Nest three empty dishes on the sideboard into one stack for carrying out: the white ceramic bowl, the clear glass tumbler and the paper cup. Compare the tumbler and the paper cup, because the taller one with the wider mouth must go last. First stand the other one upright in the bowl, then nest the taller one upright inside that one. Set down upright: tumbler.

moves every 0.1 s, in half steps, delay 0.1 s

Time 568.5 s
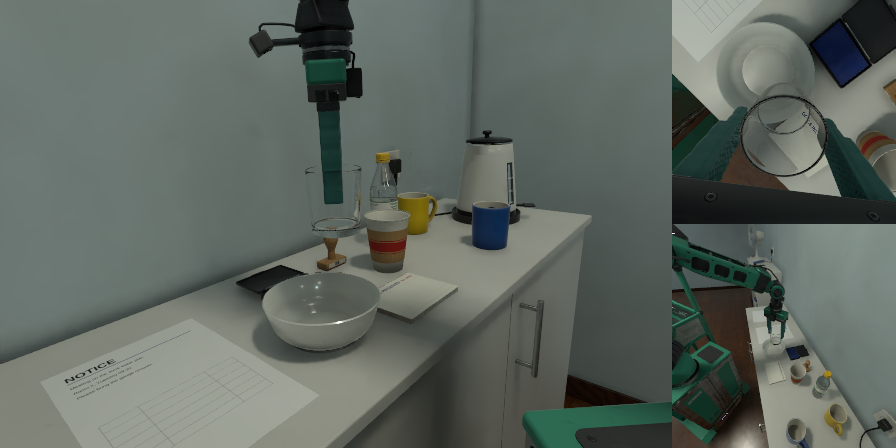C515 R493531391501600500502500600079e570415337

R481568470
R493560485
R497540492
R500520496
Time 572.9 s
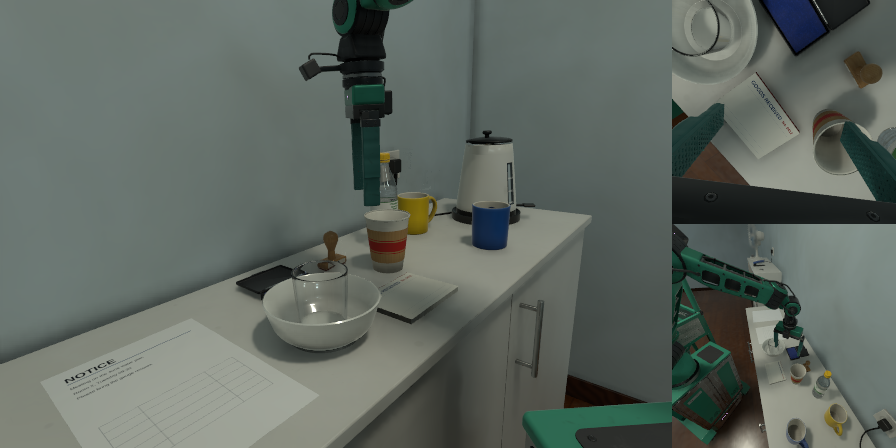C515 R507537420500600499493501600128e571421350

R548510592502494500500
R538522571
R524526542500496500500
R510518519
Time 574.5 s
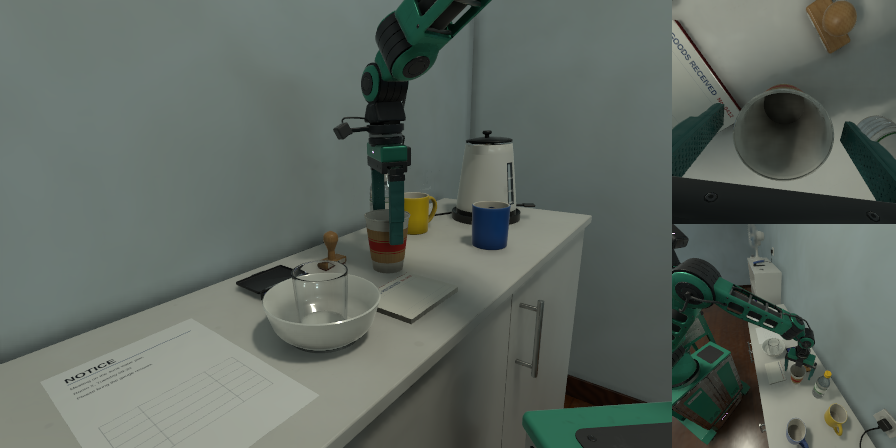C515 R519562445500600499488501599128e567434370

R500498498502500500460
R500496498502500500460
R500496498500500500460
R500498498500500500471
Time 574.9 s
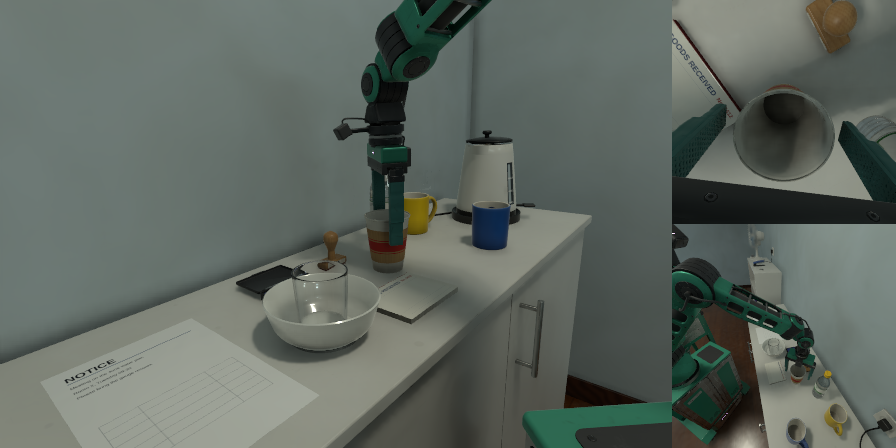C515 R519562445500600500488500599107e567434369

hold
hold
hold
hold
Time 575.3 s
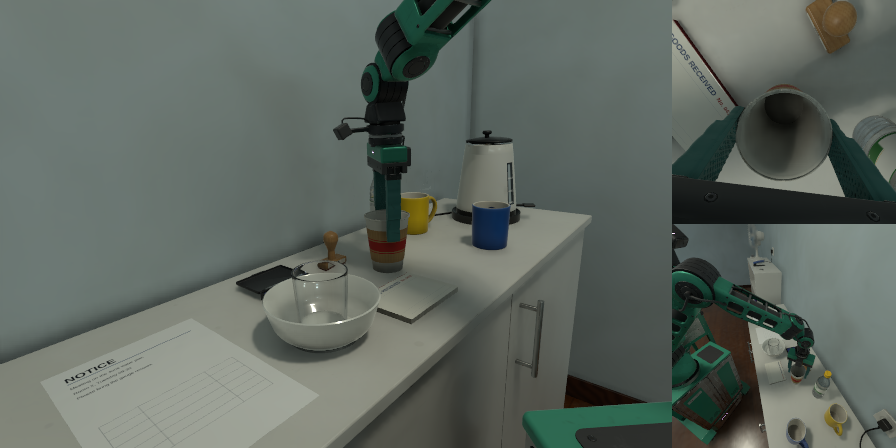C515 R519562445500600500488500599084e567434370

hold
hold
R500498498500500500497
R500490498
R500476498
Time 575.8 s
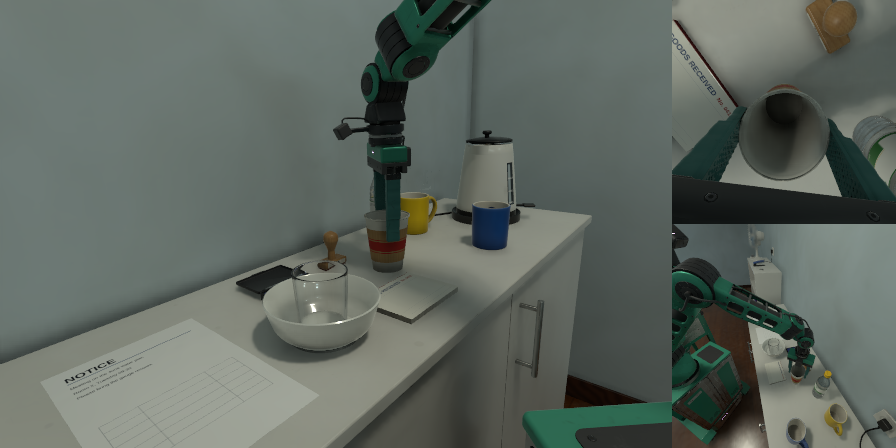C515 R519562445500600500488500599080e567434370

R500452498
R502424498
R499406494
R495400488
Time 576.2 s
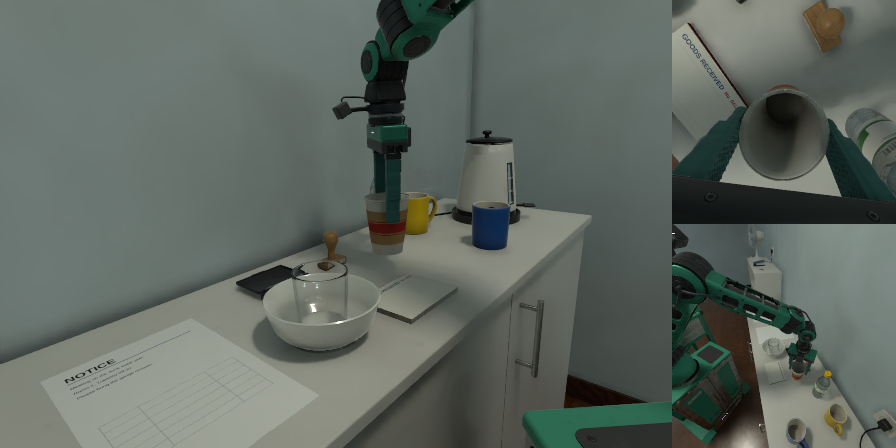C515 R519550445500600500488500599080e569431366

R486404473
R478416452
R468440431
R458466415e490488473
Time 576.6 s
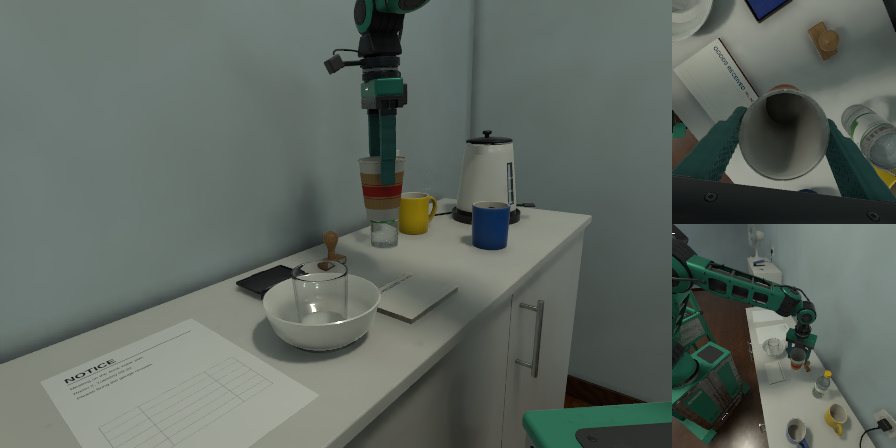C515 R517534440500600500488500599080e571424357

R451486404e486490475
R451494398e488494479
R451496396e488494481
R449498396
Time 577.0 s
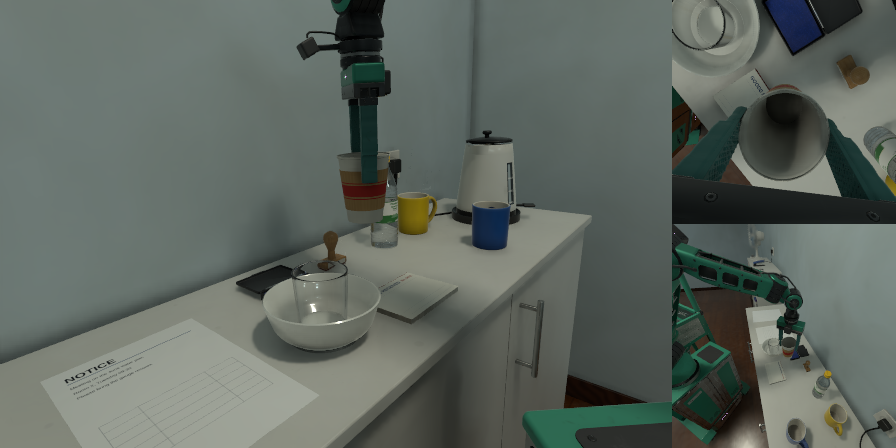C515 R507529421500600500488500599080e571419347

R449498398
R449498394
R451500400
R456506410
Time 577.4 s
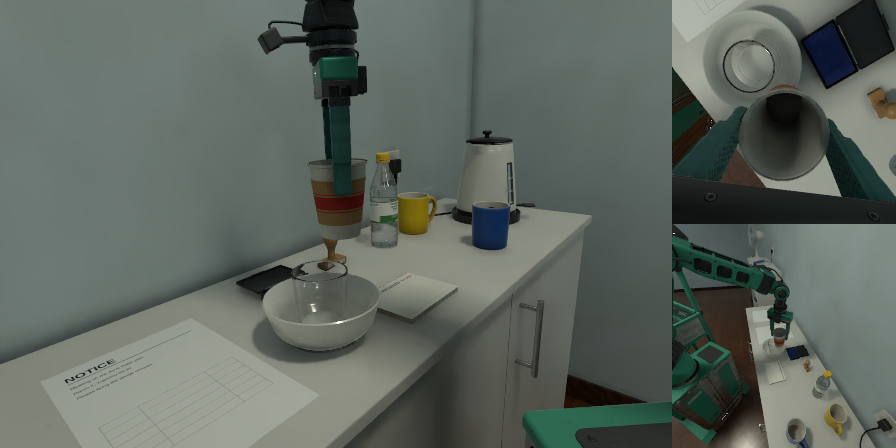C515 R495529397500600500488500599080e570416339

R466512431
R475518448
R488516475
R495506486
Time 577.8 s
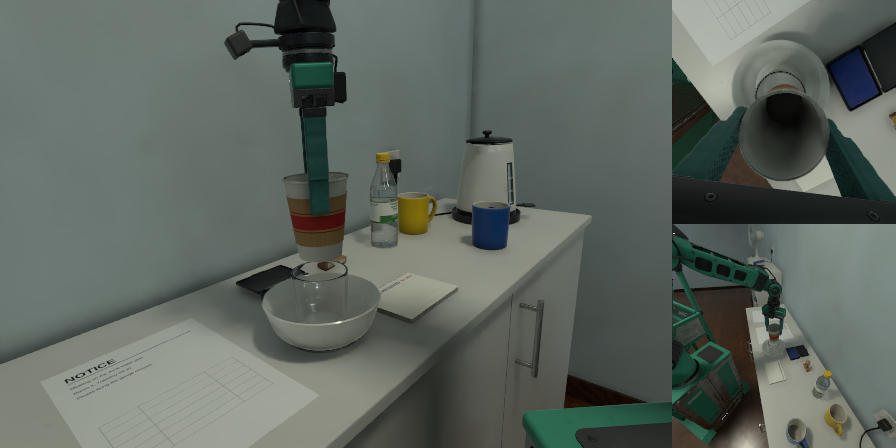C515 R488532385500600500488500599080e568416336

hold
hold
hold
hold
R500522498
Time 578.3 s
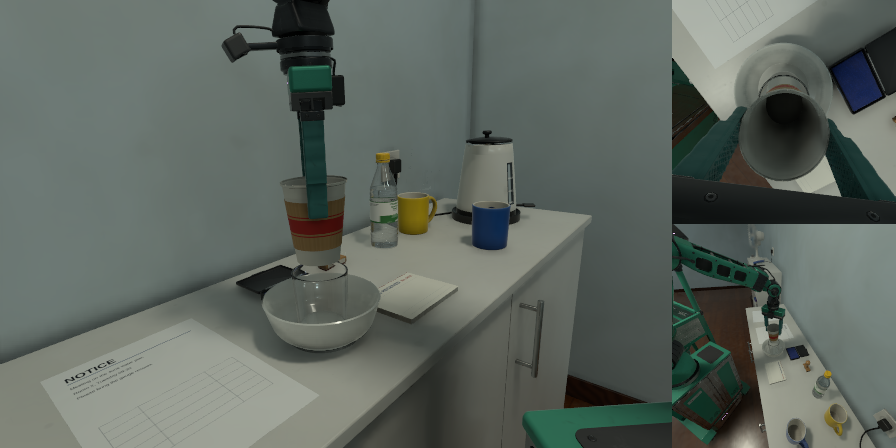C515 R488533384500600500488500599080e568416336

R500546498
R500560498
R500558498
R500548498
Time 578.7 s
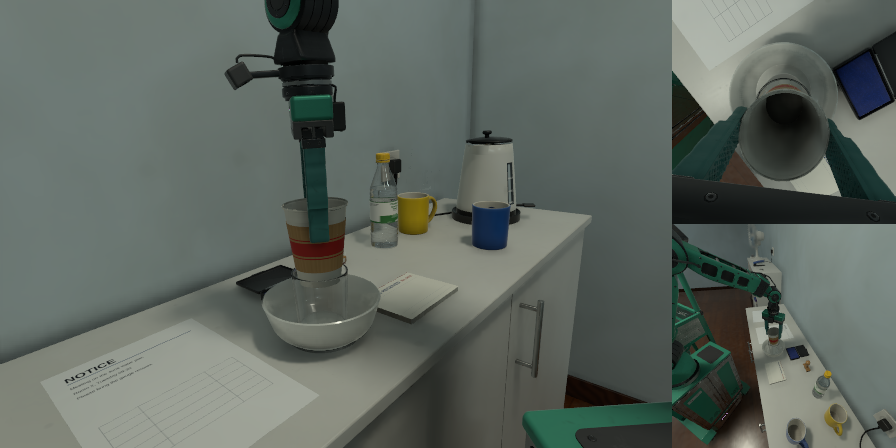C515 R488542384500600500488500599080e565417339

R500534498
R500520498
R500512498
R500506498
